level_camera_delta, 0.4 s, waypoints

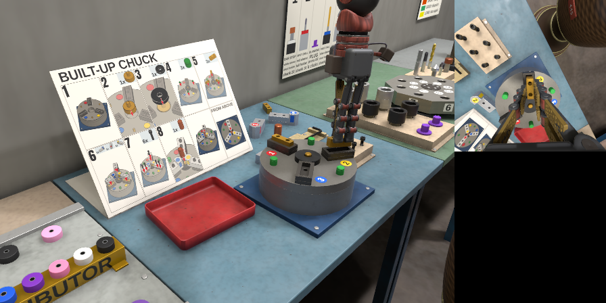R 250 363 777, -2 99 -15, 25 -14 -96, 16. Camera 507, 0 47 88, 100 -1 0

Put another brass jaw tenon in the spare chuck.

R500508501500499500493
